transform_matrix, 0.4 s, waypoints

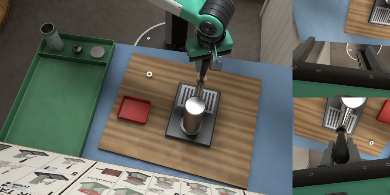R 554 209 1075, 0 0 -100, 49 -87 0, 26. L 498 468 1219, 0 0 -100, 0 -100 0, 110. Camera 1019 225 1785, -41 -19 -89, -30 95 -6
right matrix: 0.874 0.485 0.001 0.554 0.485 -0.874 0.005 0.209 0.003 -0.004 -1.000 1.075; gripper: 0.026
left matrix: 1.000 0.000 -0.002 0.498 0.000 -1.000 -0.001 0.468 -0.002 0.001 -1.000 1.219; gripper: 0.110

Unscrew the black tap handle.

right matrix: 0.445 0.896 0.003 0.555 0.896 -0.445 0.003 0.209 0.004 0.002 -1.000 1.075; gripper: 0.001
left matrix: 1.000 0.000 -0.001 0.498 0.000 -1.000 0.000 0.469 -0.001 0.000 -1.000 1.219
